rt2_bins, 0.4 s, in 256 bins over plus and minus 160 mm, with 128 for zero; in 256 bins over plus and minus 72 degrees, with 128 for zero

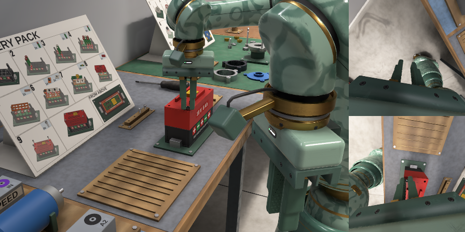R 432 17 113, 0 -1 -100, 99 -14 0, 8. L 365 486 176, 0 0 -100, 14 -99 0, 21. Base. Camera 509 838 467, -5 -90 -42, -100 6 0

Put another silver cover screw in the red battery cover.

0 128 128 128 128 128 103 202 128 128 128 128 128 128 205 128 128 128
